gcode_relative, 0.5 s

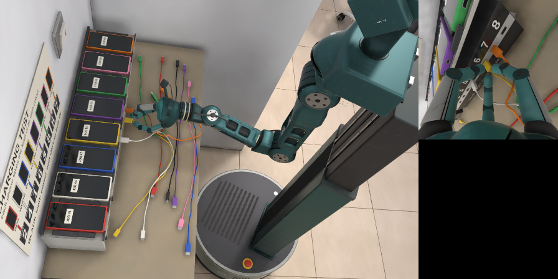R 537 127 72, 77 33 -54, -49 -21 -84, 16, tips 0 -16 152, 14 8 152, -14 8 153. Base. Camera 205 733 1228, 7 -49 -87, -89 -41 17

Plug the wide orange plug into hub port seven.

G91 G1 X1.1 Y0.6 Z-3.9 A0.0 B0.0 C0.0 S15.7
